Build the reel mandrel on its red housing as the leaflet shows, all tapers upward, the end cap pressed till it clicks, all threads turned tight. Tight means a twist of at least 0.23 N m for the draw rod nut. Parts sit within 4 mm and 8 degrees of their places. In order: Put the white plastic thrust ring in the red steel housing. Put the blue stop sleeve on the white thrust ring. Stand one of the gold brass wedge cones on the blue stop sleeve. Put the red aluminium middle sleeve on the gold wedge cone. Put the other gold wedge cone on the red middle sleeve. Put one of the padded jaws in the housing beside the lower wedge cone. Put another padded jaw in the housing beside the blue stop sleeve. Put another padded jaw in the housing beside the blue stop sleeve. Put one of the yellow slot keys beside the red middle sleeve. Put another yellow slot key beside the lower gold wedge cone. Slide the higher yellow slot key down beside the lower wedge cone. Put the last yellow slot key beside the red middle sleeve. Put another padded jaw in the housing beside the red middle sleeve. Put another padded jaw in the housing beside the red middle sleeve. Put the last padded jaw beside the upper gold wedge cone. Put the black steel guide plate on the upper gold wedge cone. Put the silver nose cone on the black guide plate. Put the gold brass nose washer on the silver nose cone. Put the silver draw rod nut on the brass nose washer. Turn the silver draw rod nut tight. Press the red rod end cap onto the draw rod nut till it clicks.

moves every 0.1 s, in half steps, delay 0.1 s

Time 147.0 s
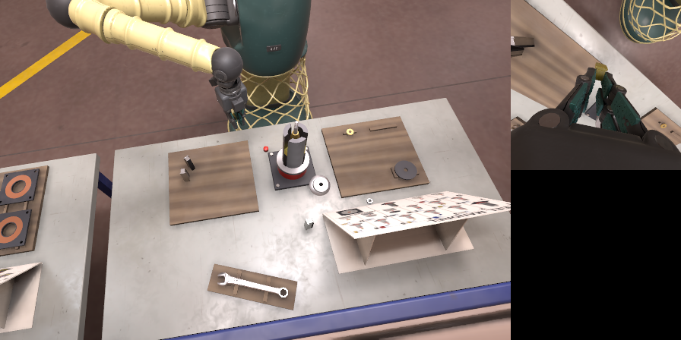C564 R476704395500600499583501556013e367633444

R540466487500410500500e525504471
R538466487500410500500e527504471
R539466489500410500500e527506471
R539466489500410500500e527508471
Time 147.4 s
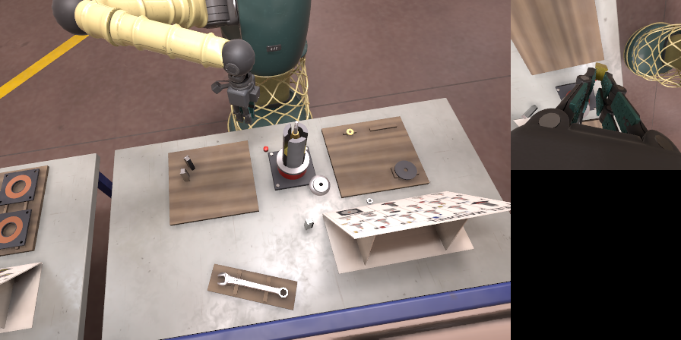C564 R485696392500600499527501596013e373633438

R539464489500410500500e529506470
R540464487500410500500e531508468
R541466489500410500500e531510468
R539466489500410500500e533508470
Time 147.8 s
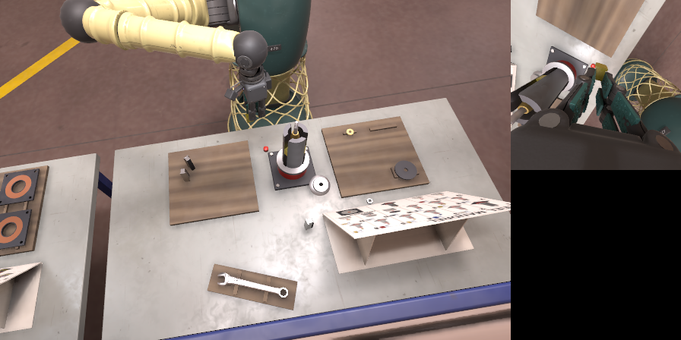C564 R493688389501600499460501592013e379635431

R538466487500410500500e534508472
R539466489500410500500e537510469
R542466487500412500500e539510469
R552464483500412500500e551506465
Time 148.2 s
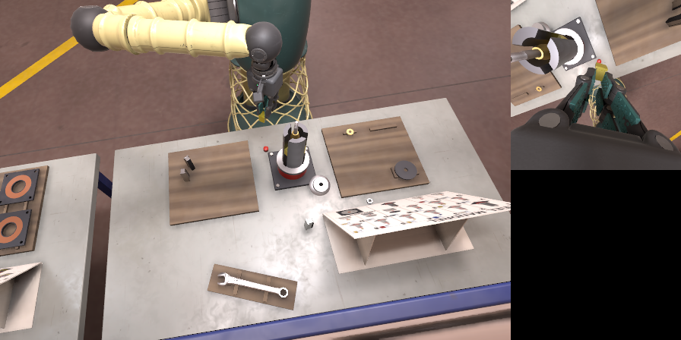C564 R501681386501600500411501545013e387637424

R562468481500414500500e560506461
R568482480500434500500e565504464
R566498482500460500500e562504469
R547512488498482500500
